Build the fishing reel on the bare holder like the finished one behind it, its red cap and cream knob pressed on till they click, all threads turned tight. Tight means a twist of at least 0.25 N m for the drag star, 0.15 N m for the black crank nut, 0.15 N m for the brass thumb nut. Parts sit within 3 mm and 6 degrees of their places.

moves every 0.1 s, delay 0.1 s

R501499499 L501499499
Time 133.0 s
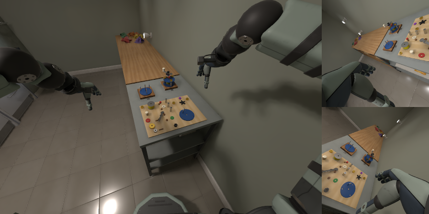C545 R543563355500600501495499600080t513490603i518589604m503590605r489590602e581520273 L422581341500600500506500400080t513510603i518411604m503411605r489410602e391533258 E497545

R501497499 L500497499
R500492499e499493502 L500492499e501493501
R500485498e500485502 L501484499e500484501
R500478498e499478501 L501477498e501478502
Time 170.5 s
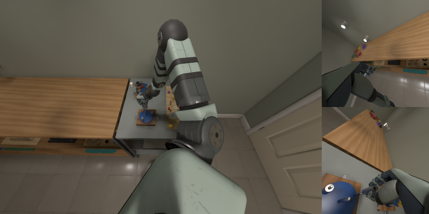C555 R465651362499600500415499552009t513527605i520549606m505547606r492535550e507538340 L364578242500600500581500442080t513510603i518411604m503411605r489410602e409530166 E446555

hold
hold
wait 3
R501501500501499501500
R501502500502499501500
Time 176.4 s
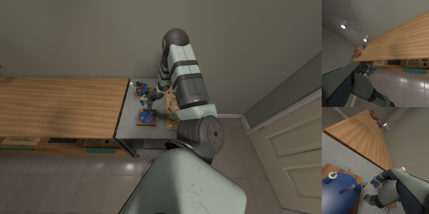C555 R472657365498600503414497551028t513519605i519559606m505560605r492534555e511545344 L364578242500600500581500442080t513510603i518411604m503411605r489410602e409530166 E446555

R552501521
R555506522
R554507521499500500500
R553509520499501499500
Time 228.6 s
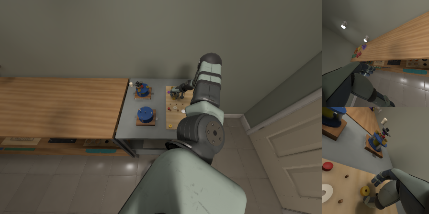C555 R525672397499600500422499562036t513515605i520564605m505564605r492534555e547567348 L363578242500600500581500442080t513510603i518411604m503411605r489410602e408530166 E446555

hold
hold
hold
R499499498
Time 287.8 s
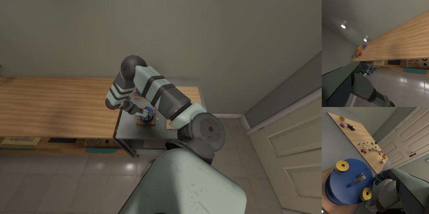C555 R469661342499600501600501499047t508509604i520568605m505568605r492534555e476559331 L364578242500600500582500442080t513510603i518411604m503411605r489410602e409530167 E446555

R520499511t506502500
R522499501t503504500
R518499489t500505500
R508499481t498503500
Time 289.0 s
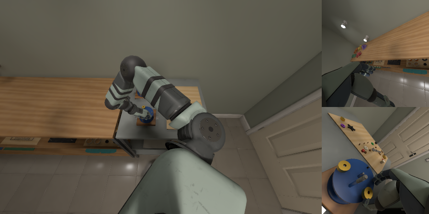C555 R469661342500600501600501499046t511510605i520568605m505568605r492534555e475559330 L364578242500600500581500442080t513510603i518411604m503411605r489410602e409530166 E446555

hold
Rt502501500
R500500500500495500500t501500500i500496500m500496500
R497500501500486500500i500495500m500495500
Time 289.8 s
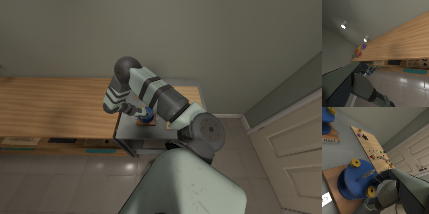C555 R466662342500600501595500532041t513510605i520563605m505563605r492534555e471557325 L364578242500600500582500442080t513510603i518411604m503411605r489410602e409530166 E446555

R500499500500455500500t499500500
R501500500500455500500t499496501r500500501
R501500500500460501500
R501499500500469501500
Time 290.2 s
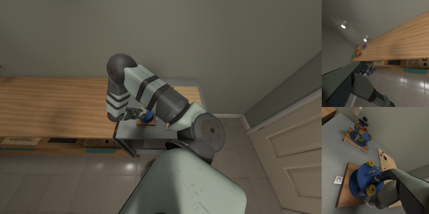C555 R465661342500600501556500583033t513516604i520562605m505562605r492534556e469552320 L364578242500600500581500442080t513510603i518411604m503411605r489410602e409530166 E446555

R501499500500481500500
R501500500500491500500
hold
hold
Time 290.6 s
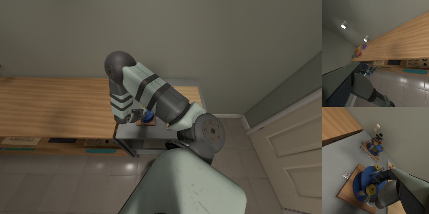C555 R465661342500600501527500596033t513516605i520562605m505562605r492534556e469550320 L364578242500600500581500442080t513510603i518411604m503411605r489410602e409530167 E446555

hold
Rm500501500
hold
R501500502m500502500
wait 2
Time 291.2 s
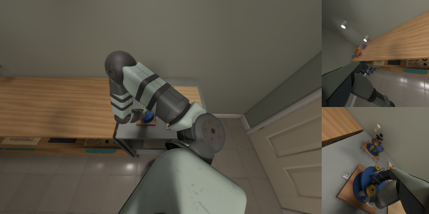C555 R465661343499600501527500596032t513516605i520562605m505560605r492534556e469550320 L364578242500600500581500442080t513510603i518411604m503411605r489410602e409530167 E446555

Rm500503501
Rm500504501
Rt500502500i500498500m500501501
Rt500506500i500495500m500496501
R501500501500501500500t500509500i500492500m500492500
Rt500505500i500495500m500495500
Rt500500499i500495500m500494500
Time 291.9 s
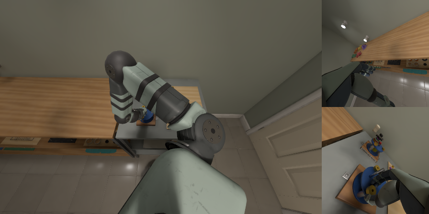C555 R465661343500600501527499596024t513521605i520557605m505557606r492534556e469550320 L364578242500600500582500442080t513510603i518411604m503411605r489410602e409530167 E446555

R502500500t501505498i500498499m500498499
R502500500500502500500t501516496i499494498m500494497r500500498
R502500500500509500500t502525492i499491497m500490495
R502500500500517500500t502525491i499491497m499489495r500500497
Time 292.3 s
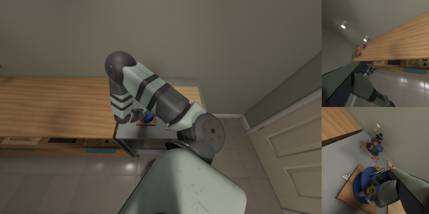C555 R465662343500600501529500596018t513522604i520552605m505554605r492534555e469550320 L364578242500600500581500442080t513510603i518411604m503411605r489410602e409530166 E446555

R502500501500526500500t502525491i499490497m499488495
R502500501500533500500i498491497m499487495r500500498
R502499501500538500500r500500498
R502500501500539501500t502522492i498493497m500488495r500500498
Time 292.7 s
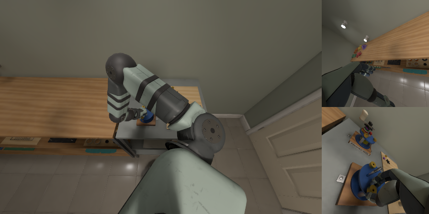C555 R465662343500600501559500581015t513524604i520551604m505554605r492534552e469552321 L364578242500600500581500442080t513510603i518411604m503411605r489410602e409530167 E446555

R502500500500538501500t502520493i499494498m500489495r500500498
R502499500500538500500t501518494m500490496r500500498
R502500500500538500500t502521493i499493498m500489495r500501498
R502500500500538500500t501517495i499494498m500490496r500501498
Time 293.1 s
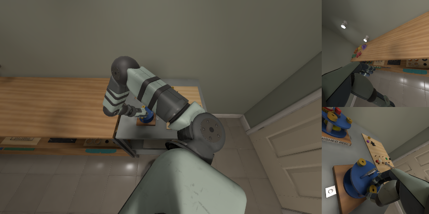C555 R465662343499600501593500537016t513524604i520551604m505554605r492534550e471557324 L364578242500600500581500442080t513510603i518411604m503411605r489410602e409530166 E446555

R502500500500537500500
R502500500500537500500r500501499
R502500500500538500500t502518494r500501499
R501500500500538500500t502517494i499495498
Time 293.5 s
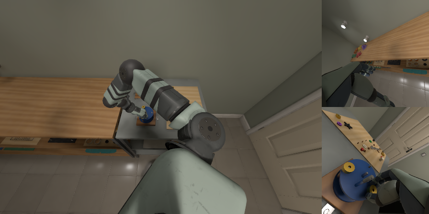C555 R465662343500600501599500483016t512524604i520551604m505554605r492535548e474562330 L364578242500600500581500442080t513510603i518411604m503411605r489410602e409530166 E446555

R501500500500538501500r500501499
R501500500500536501500t503519494i499493498m500488495
R502500500500530500500t503520493i498491497m500486494
R501499499500522500500t504523492i498490497m499484493
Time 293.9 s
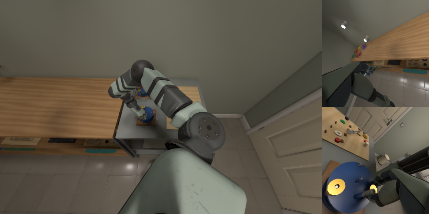C555 R465662343500600501575501434016t511525604i520552604m505555606r492536547e482567337 L364578242500600500581500442080t513510603i518411604m503411605r489410602e409530166 E446555

R500499499500512500500i498491497
Rt506523492
hold
hold
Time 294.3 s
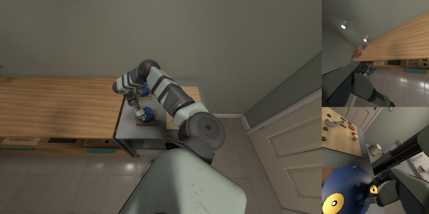C555 R465662343500600500560500420015t510525604i520551605m504555606r492536547e487569340 L364578242500600500581500442080t513510603i518411604m503411605r489410602e408530166 E446555

Rt503512497i499495499m500492497
Rt499500500i500499500m501500500
Rt500499500i500501500m500501500
R500500499
Rt501500500i500501500m499500500
Rt500499500m500501500
Rt500495500i499505500m500504500
Rt502493500i499509500m501507499r500499504
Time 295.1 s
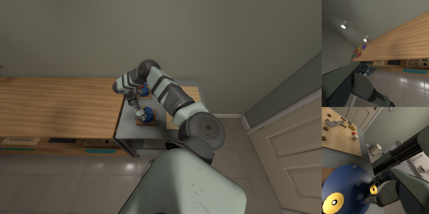C555 R465662343500600501560500420020t510523604i520554605m504558606r492536547e487569341 L364578242500600500581500442080t513510603i518411604m503411605r489410602e409530166 E446555

Ri499510499m501504499
Rt502497500i500506500m501501499r500499504
Rt502499500i501501500r500499504
R502499500t502499500r500499504
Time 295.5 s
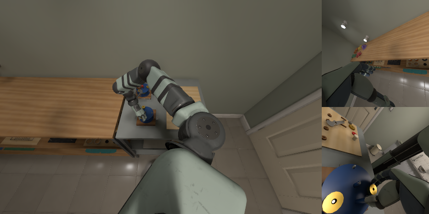C555 R465662343500600501560500420034t511517604i519563605m505563605r492535550e487569341 L364578242500600500581500442080t513510603i518411604m503411605r489410602e409530166 E446555

Rr500499504
hold
hold
hold
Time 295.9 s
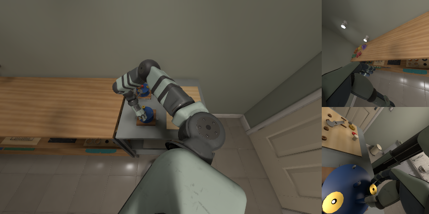C555 R465662343500600501560500420033t512516604i520562605m505563605r492534555e487569341 L364578242500600500581500442080t513510603i518411604m503411605r489410602e409530166 E446555

R501499500500495501500
R501500499500485501500t501500500
R501500499500472500500
R500500499500459500500
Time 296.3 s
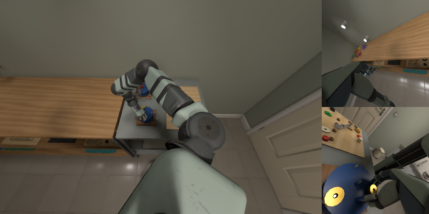C555 R465662343499600501571501430033t513516604i520562605m505563605r492534555e485568339 L364578242500600500581500442080t513510603i518411604m503411605r489410602e409530166 E446555

R500499499500452500500
R501499499500449500500t499500500
R501499499500449500500
R502499500500449500500
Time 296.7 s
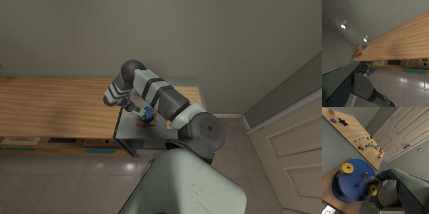C555 R465662343500600501600500492033t513516604i520562605m505563605r492534555e475563330 L364578242500600500582500442080t513510603i518411604m503411605r489410602e409530166 E446555

R501499500500449500500
R501499500500449500500
R500500500500449500500
R500500500500449501500
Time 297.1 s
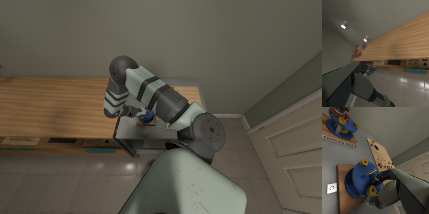C555 R465662343500600500579500561033t512516604i520562605m505563605r492534555e470555323 L364578242500600500582500442080t513510603i518411604m503411605r489410602e409530166 E446555

R501499500500455501500
R501499499500465501500e502494499
R501500500500478501500
R501500501500490500500
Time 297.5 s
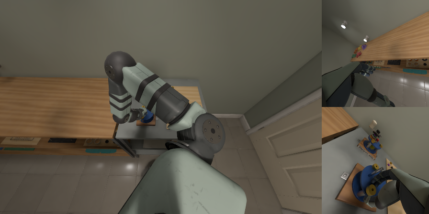C555 R465661343499600500532500595033t512516604i520562605m505561605r492534555e469550320 L364578242500600500581500442080t513510603i518411604m503411605r489410602e409530167 E446555

hold
hold
Rm501503501
R501500501t500503500i500497500m500498501
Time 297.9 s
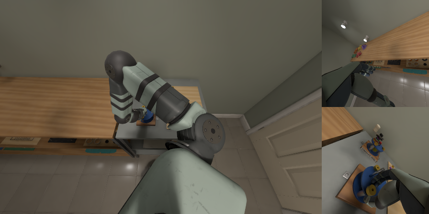C555 R465661343500600500527500596032t512516604i520562605m505560605r492534555e469550320 L364578242500600500581500442080t513510603i518411604m503411605r489410602e409530167 E446555

R500500501t500507500i500494500m500494500
R501500501500501501500t500510500i500491500m500495500
R501500500t500504500i500496500m500495500
R501500500500501500500t500498500i500496500m500496500
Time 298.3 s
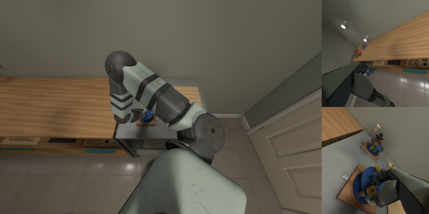C555 R465661343499600500528500596022t512521605i520555605m505556605r492534555e469550320 L364578242500600500581500442080t513510603i518411604m503411605r489410602e409530166 E446555

Rt501505499i499499500m500498500
R501500500500504500500t502516496i499494499m500495498r500500498
R501500500500509500500t502521494i499493498m500493497
R502500501500517500500t501512497i500497499m500496498r500500497
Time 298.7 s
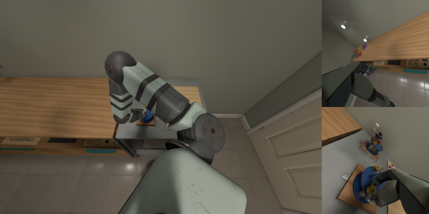C555 R464661343499600500530500595019t513522605i520553605m505554605r492534555e469550320 L364578242500600500581500442080t513510603i518411604m503411605r489410602e409530166 E446555

R502500501500525500500t501513496i499496498m500494497
R502500501500529500500t501515495i499496498m499493496r500500498
R503500501500530500500t502516495i499495498m499492496r500500498
R503499501500531500500t503516495m499491497r500500498
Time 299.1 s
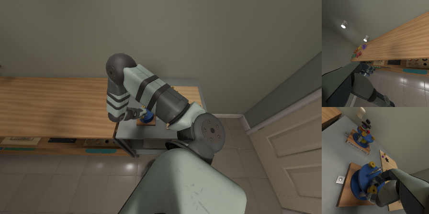C555 R465662343499600500563500578016t511524604i520551604m505555605r492534552e469552320 L364578242500600500581500442080t513510603i518411604m503411605r489410602e409530166 E446555

R503499500500531500500t505519494i499495499m500489496r500500498
R503499500500531500500t506522492i499494498m499488495r500500498
R503499500500531500500t507524491i499493498m499486494r500501498
R503499500500531500500r500501498
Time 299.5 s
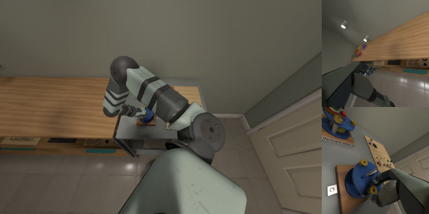C555 R465661343499600501590500543015t509525604i520550604m505555605r492534549e470556323 L364578242500600500581500442080t513510603i518411604m503411605r489410602e409530166 E446555

R503500499500531500500
R503499499500527500500t509524491r500501499
R503499498500521500500
R502499498500514500500
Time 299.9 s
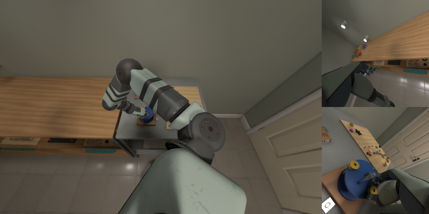C555 R465661343500600501600500504015t508525604i520548604m506555605r492535547e472560327 L364578242500600500581500442080t513510603i518411604m503411605r489410602e409530166 E446555

Rt512524490r500501499
hold
hold
Rt506513497i499498499m499492497
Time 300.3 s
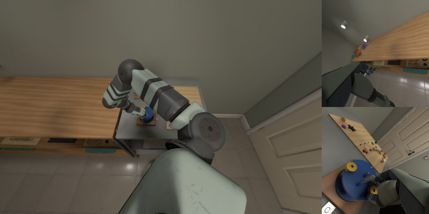C555 R465661343500600501600500495015t508525604i520548604m506556605r492536547e473561328 L364578242500600500581500442080t513510603i518411604m503411605r489410602e409530166 E446555

Rt499500500i500499500m500499500r500499501
Rt499499500i500501500m500501500
hold
Rt501500500i500501500m500501500
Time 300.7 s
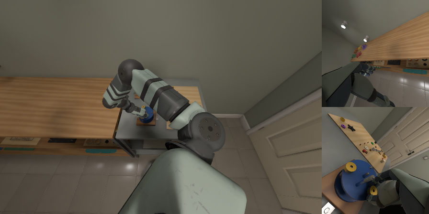C555 R465661343500600501600500495018t507522604i520550604m506557606r492536547e473561328 L364578242500600500581500442080t513510603i518411604m503411605r489410602e409530166 E446555

R501500499i500501500m500501500
Rt501496500i500505500m500504500
Rt503493500i500511501m500506500r500499503
Rt504494500i499512500r500499504
Rt503497501i499507501m499501500r500499505
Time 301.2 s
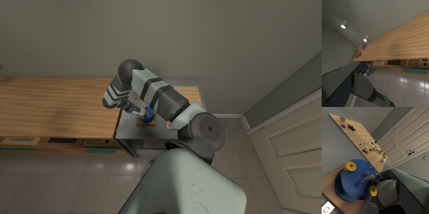C555 R465661343500600501600500495030t509517604i520558605m506562606r492535549e473561328 L364578242500600500581500442080t513510603i518411604m503411605r489410602e409530166 E446555

Rt502500500i500502500r500499505
hold
Rt501501500
Rr500500501
hold
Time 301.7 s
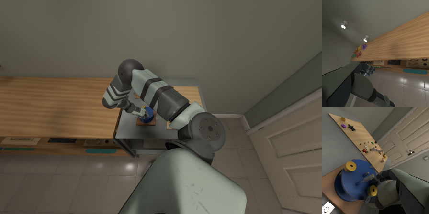C555 R465661343500600501600500496033t512517604i520562605m505562606r492534555e473561328 L364578242500600500581500442080t513510603i518411604m503411605r489410602e409530166 E446555

hold
hold
hold
R501499499
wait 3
R502495500t500498500i500501501m500502500
R502488500
R502476500i500501500
R502466502500499501500
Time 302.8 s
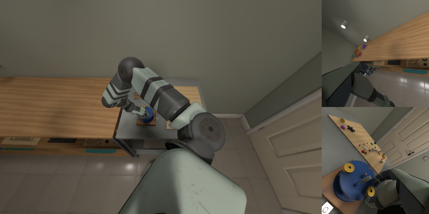C555 R465658343500600501600500496035t512515604i520563606m505563606r492534555e474559328 L364578242500600500581500442080t513510603i518411604m503411605r489410602e409530166 E446555

R508462509500495500500
R515466518500490500500
R523478531500484500500
R528491540500479500500
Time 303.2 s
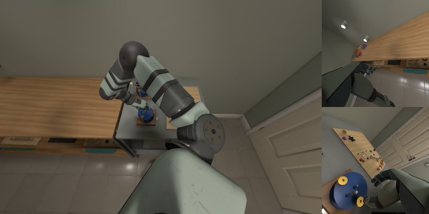C555 R469644348499600501600501506036t512515604i520563605m505564606r492534555e478547329 L364578242500600500581500442080t513510603i518411604m503411605r489410602e409530166 E446555

R532502545500477500500
R533508546500476500500
R533511546500475500500
R532513545500475500500
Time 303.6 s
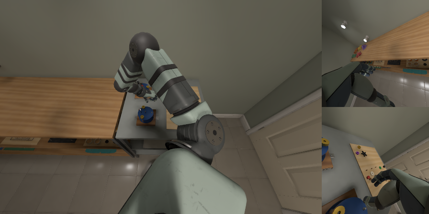C555 R482645367499600501592500538036t512515604i520563605m505564606r492534555e486543332 L364578242500600500581500442080t513510603i518411604m503411605r489410602e409530166 E446555

R532514544500476500500
R532515544501477500500
R532516545501476500500
R532516544500476500500
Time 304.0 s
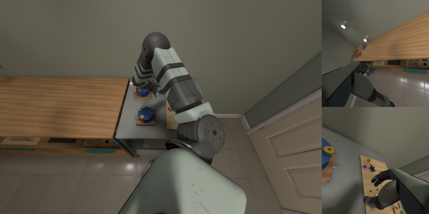C555 R495651386500600501574500568036t512515604i520563605m505564606r492534555e495545339 L364578242500600500581500442080t513510603i518411604m503411605r489410602e409530166 E446555

R531516544500476500500
R531516544501476501500
R531515544501476501500
R531516544500476500500
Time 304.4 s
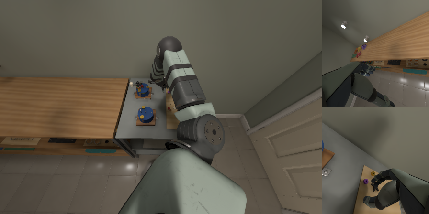C555 R507658405499600501546500589036t512515604i520563605m505564606r492534555e506551345 L364578242500600500581500442080t513510603i518411604m503411605r489410602e409530166 E446555

R531516544500477500500
R530516542500477500500
R526517537501479501500
R521518529501483501500
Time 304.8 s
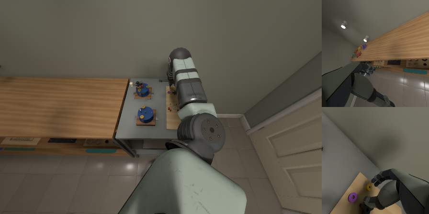C555 R520665423500600500514500599036t512515604i520563605m505564606r492534555e517563350 L364578242500600500581500442080t513510603i518411604m503411605r489410602e408530166 E446555

R513516517500490500500
R505512507500496500500
hold
R500501498
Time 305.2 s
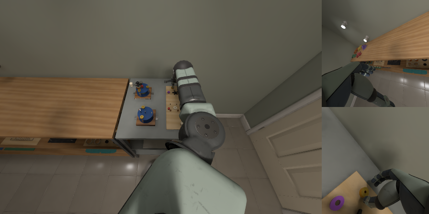C555 R524672430500600500501500600036t512515604i520563605m505564606r492534555e523577351 L363578242500600500581500442080t513510603i518411604m503411605r489410602e408530166 E446555

hold
hold
hold
hold
